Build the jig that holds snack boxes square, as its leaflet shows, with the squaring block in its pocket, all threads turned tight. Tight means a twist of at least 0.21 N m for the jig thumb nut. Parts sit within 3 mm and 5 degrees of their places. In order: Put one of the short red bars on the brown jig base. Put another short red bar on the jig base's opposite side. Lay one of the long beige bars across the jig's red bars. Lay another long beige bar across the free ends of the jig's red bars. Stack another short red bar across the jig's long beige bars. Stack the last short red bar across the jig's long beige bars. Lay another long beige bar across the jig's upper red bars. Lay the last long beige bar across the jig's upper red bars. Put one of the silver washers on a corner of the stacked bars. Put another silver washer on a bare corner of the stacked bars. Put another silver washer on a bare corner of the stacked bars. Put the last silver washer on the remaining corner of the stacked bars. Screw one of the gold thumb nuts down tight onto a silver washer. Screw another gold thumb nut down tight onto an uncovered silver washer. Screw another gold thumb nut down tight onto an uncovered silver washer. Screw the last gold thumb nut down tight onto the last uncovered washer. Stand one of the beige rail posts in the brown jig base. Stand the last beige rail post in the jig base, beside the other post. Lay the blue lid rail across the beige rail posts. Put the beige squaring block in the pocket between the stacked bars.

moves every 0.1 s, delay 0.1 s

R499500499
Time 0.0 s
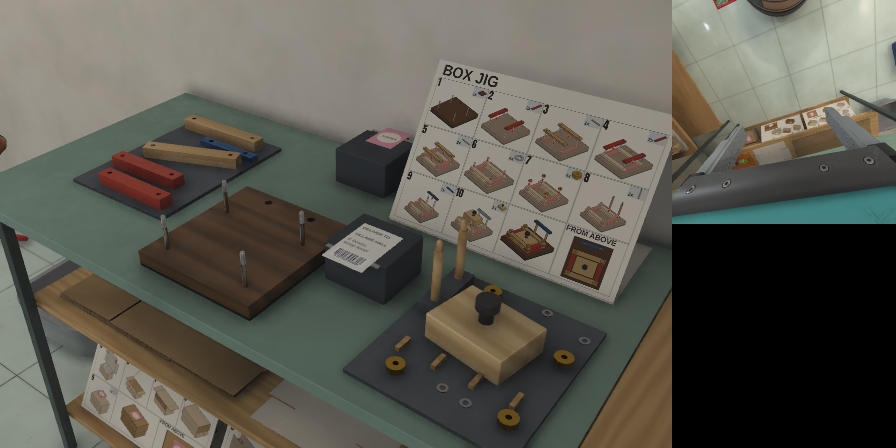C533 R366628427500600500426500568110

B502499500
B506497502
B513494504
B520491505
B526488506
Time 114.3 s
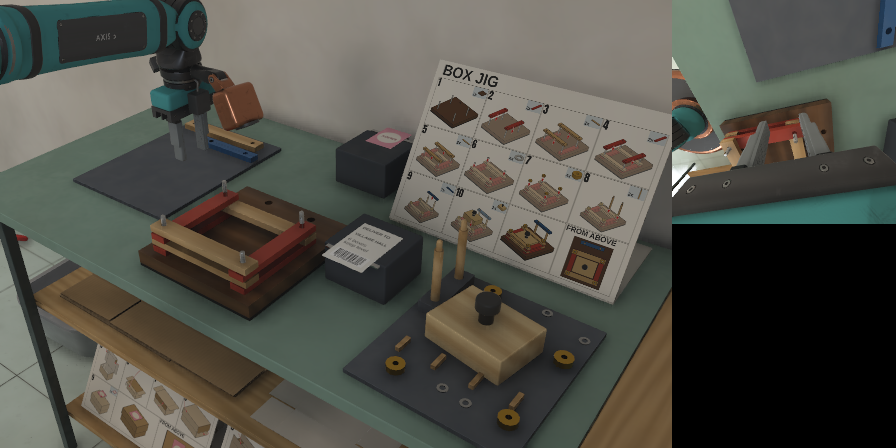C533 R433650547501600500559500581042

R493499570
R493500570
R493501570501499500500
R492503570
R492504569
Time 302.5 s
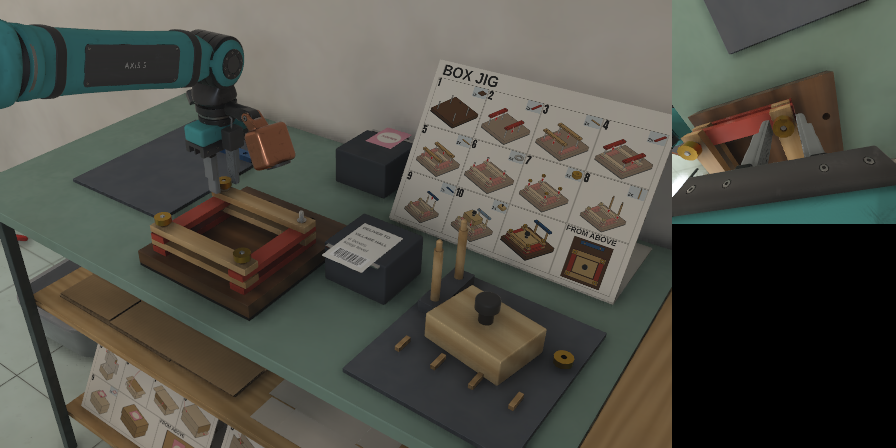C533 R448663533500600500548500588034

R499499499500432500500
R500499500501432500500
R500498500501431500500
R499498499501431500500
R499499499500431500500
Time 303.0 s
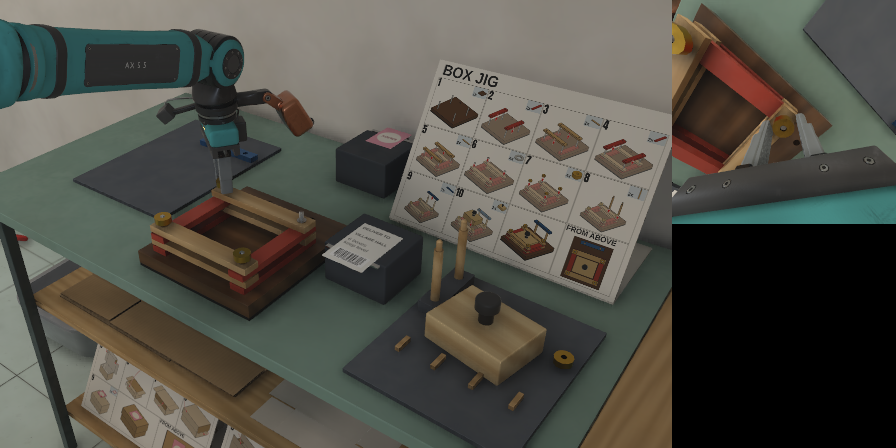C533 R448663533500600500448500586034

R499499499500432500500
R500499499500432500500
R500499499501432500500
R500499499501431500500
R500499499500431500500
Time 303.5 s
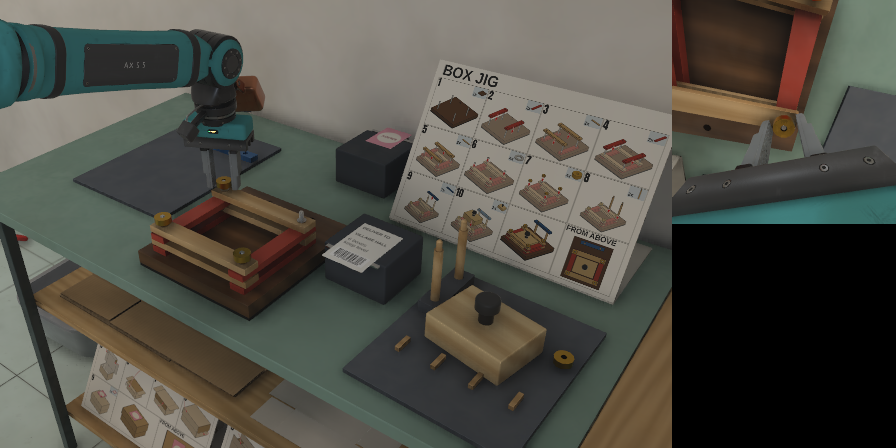C533 R448663533501600500400501499034

R499499499500432500500
R499499500500432501500
R499499500500432501500
R500499500500431500500
R500499499500431500500
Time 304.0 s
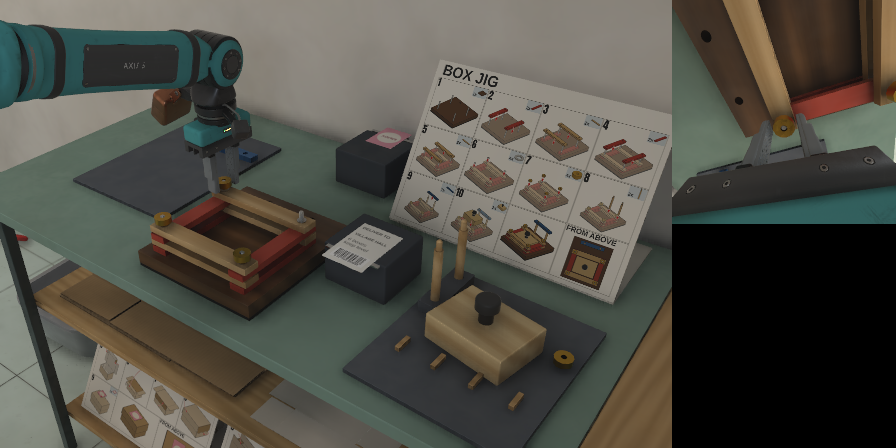C533 R448663533500600500451501413034

R500498499499431500500
R500498499499437500500
R499499500499446500500
R499499499500462500500
R499499499500479500500
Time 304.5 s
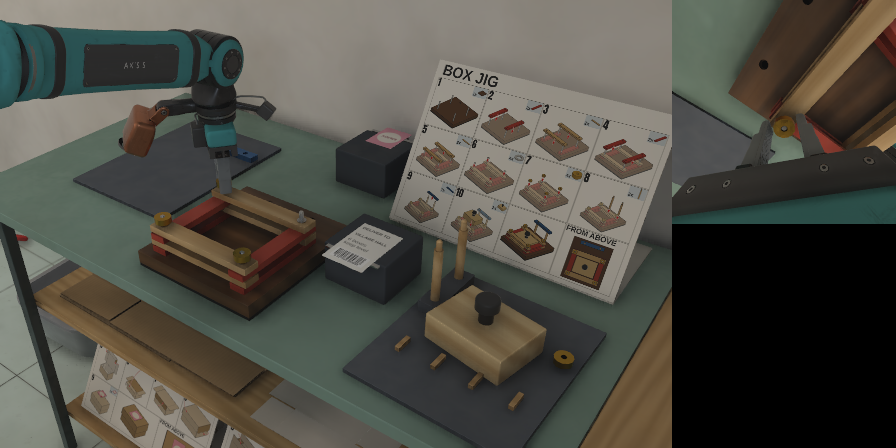C533 R448663533500600500537500407034

hold
hold
hold
R500499500500500500466
hold
hold
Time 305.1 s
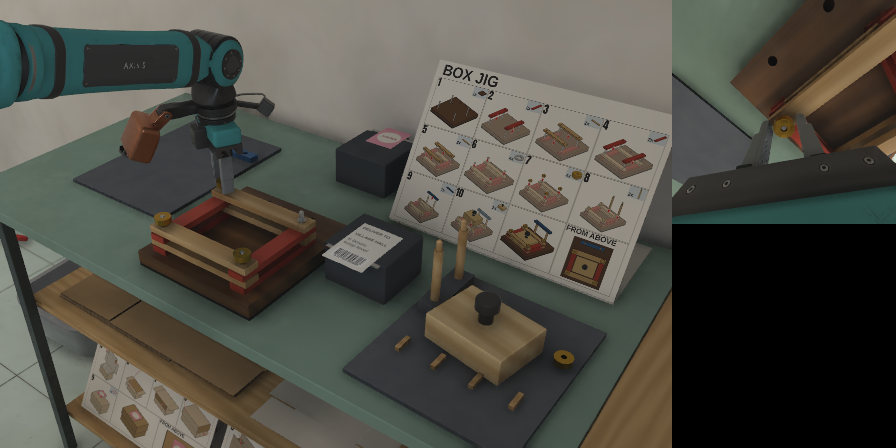C533 R448663533500600500543500410026

hold
R499499499500503500500
R499499499500514500500
R499499499500528500500
R499499499500543500500
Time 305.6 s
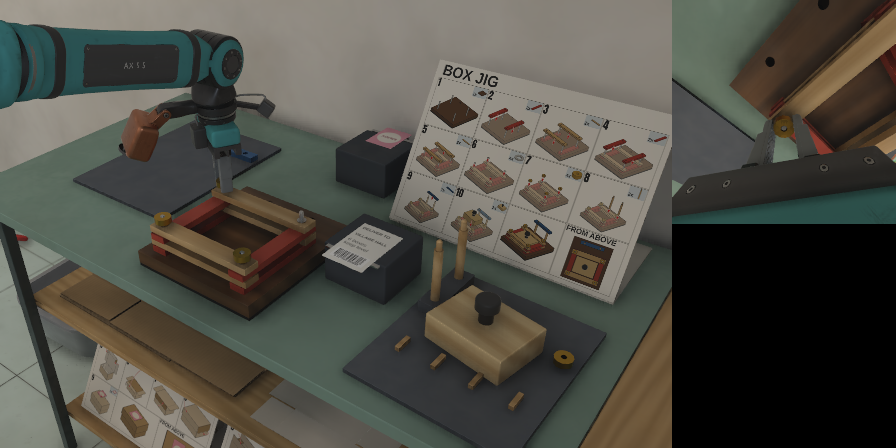C533 R448663533500600500530500405025

R499499499500554500500
R499499500500561500500
R499499500500563500500
R500499500500563500500
R500499500500563500500
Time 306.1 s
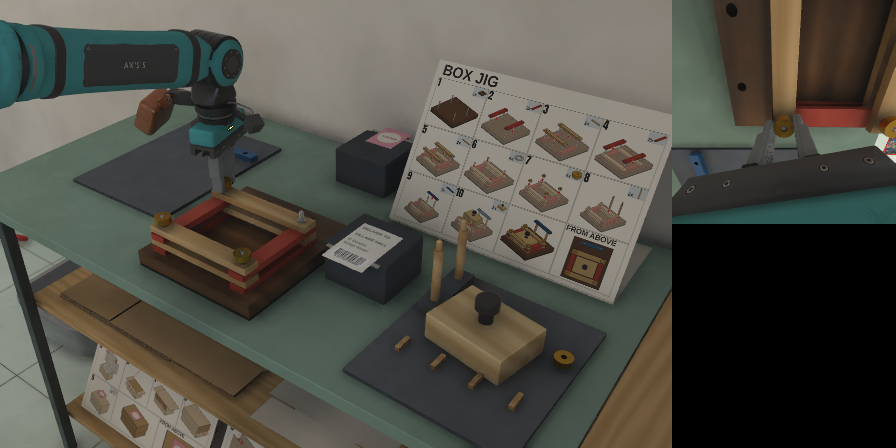C533 R448663533500600500445500417025

R500499500501563500500
R500499500501564500500
R499499500501564500500
R499499500501563500500
R499499500501563500500
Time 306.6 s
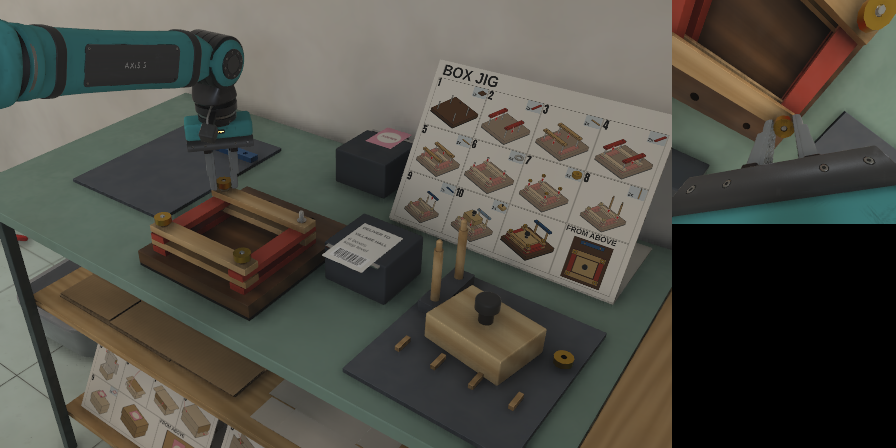C533 R448663533500600500400500498025

R500499500500563499500
R500499500500564499500
R500499500500564499500
R500499500500563499500
R500499500500563499500
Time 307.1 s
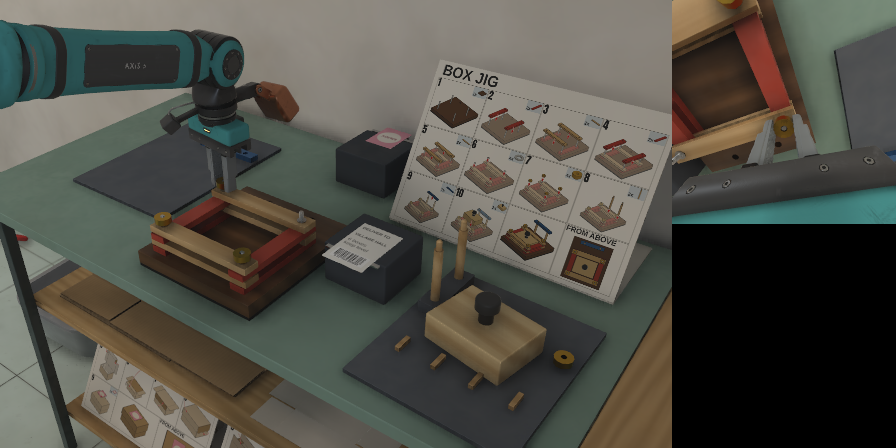C533 R448663533500600500441500581025

R500499500500563500500
R500499500500563500500
R500499500500563500500
R500499500500564500500
R500499500500564500500
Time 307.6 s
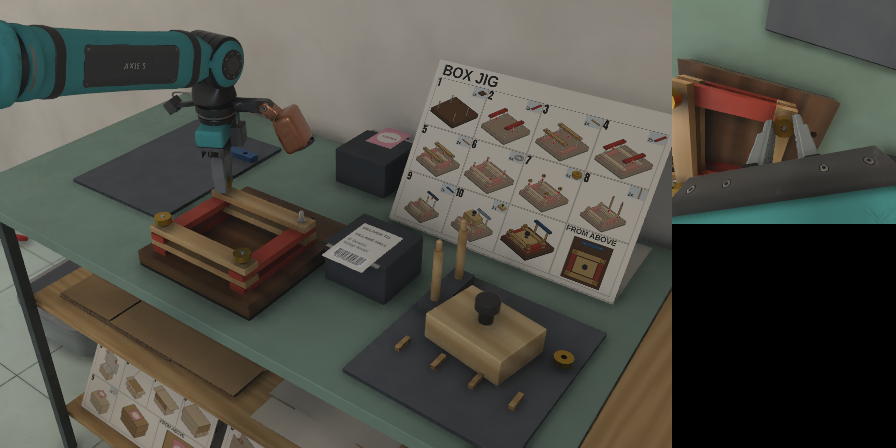C533 R448663533500600500533500594025

R500499499500563500500
R500499499500563500500
R500499499500563500500
R499499500500564500500
R499499500500562500500
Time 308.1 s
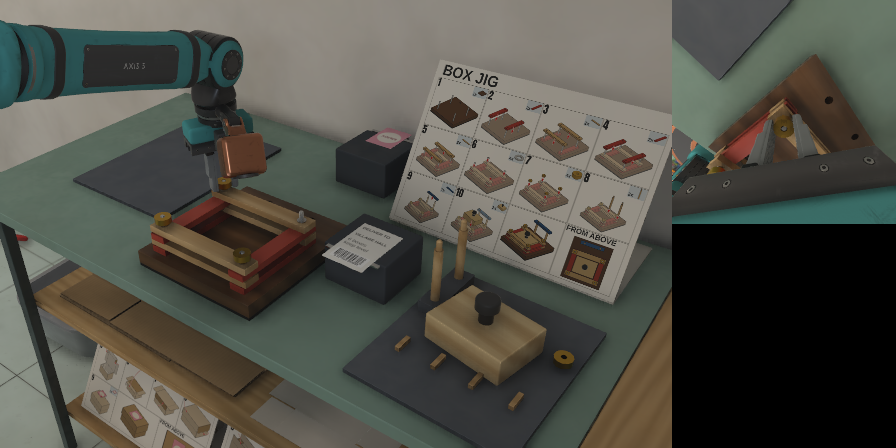C533 R448663533500600500596500527025

R499499500500556500500
R500499499500546500500
R500499499500529500500
hold
R500499499500504500500
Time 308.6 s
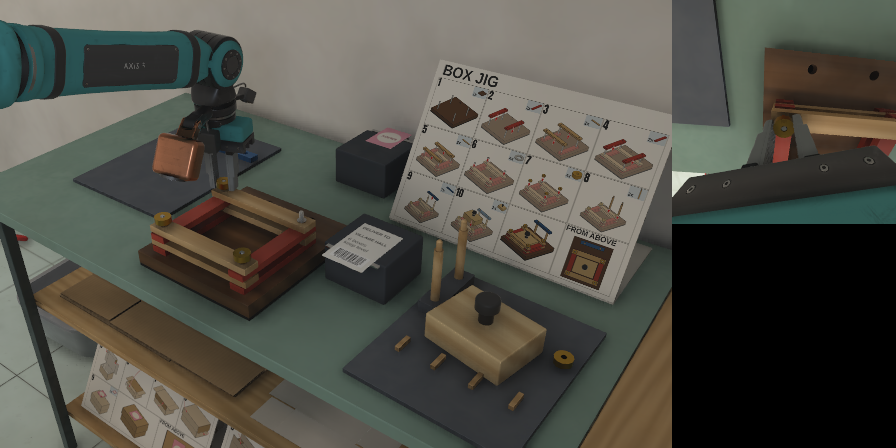C533 R448663533500600500594500467025

hold
hold
R499499500500500500510
R499499500500500500509
hold
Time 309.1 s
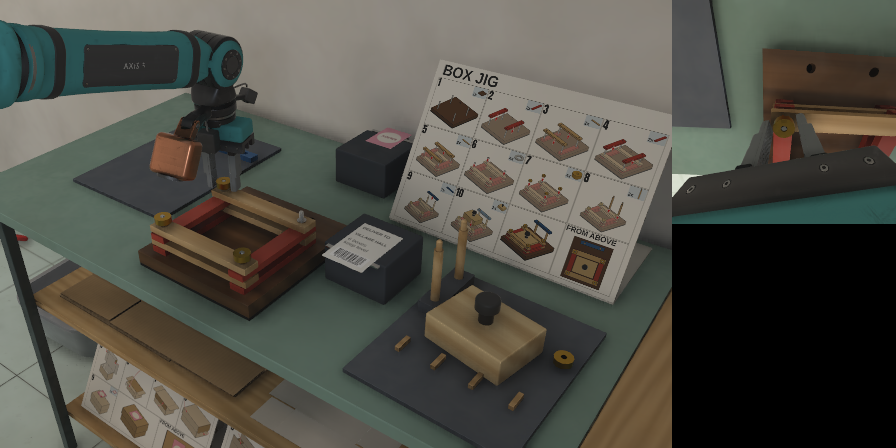C533 R448663533500600500594500466034

hold
R500499499500498500500
R500499499500486500500
R500499499500472500500
R499499499500455500500
R499499499500442500500
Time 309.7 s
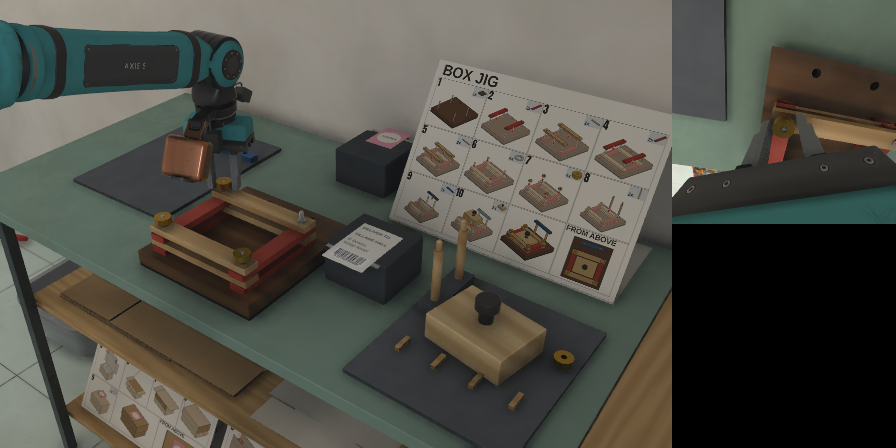C533 R448663533500600500600500494034

R499499499500435500500
R500499499500432500500
R500498499500431500500
R499498499500431499500
R499498499500431499500
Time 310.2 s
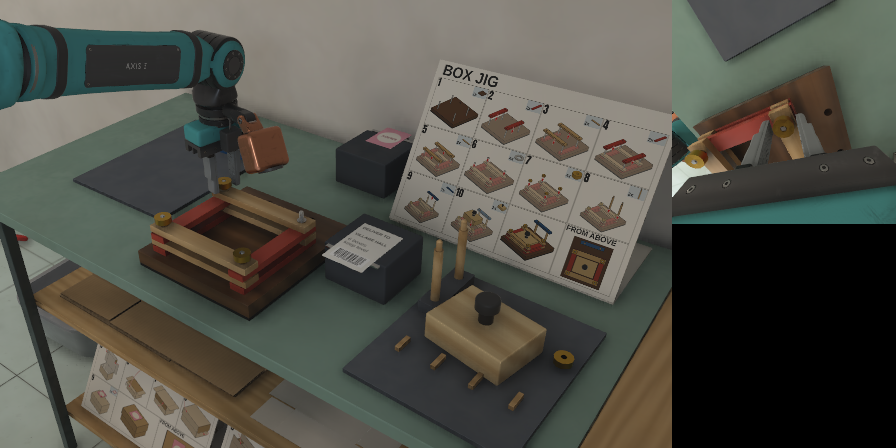C533 R448663533499600500566501575034

R499499499501432499500
R500499500501432500500
R500499500500432500500
R499499499500431500500
R499499499500431500500
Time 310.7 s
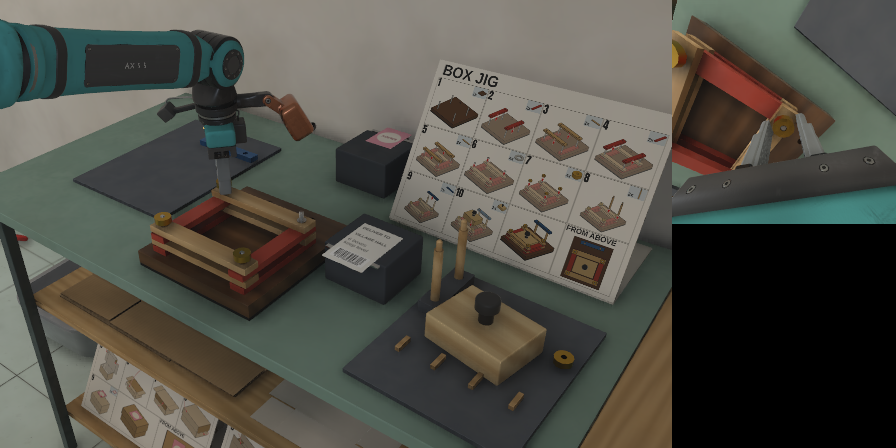C533 R448663533500600499459501591034

R499499499501432500500
R500499499501432500500
R500499499501432500500
R500499499500431500500
R499499499500431500500
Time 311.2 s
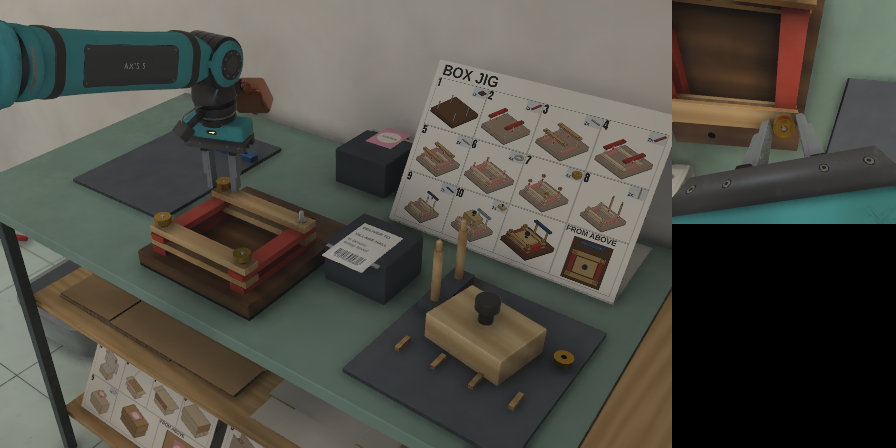C533 R448663533500600500401500510034

R499499500500431500500
R499498499500432501500
R500498499500432501500
R500499499500432500500
R500499500500431500500
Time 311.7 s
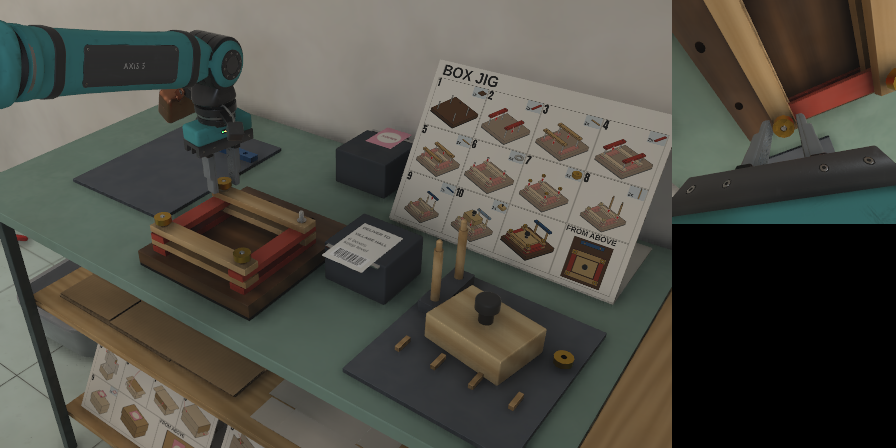C533 R448663533500600500441500419034

R499499500500431500500
R500499500499433500500
R500499499499441500500
R500499499499453500500
R499499499500471500500
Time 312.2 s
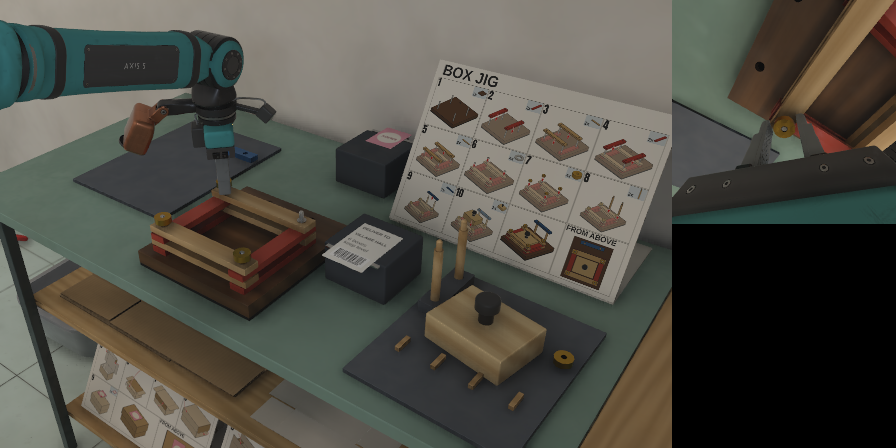C533 R448663533500600500525500403034

R499499499500486500500
hold
hold
hold
R499499500500501500466
hold
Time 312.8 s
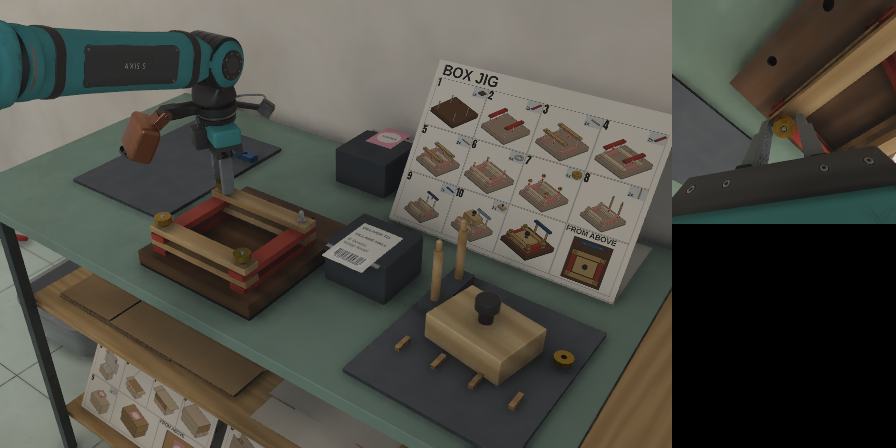C533 R448663533500600500543500409034

R500499499500500500500
hold
R500499499500502500500
R500499500500514500500
R500499500500528500500
R499499500500545500500
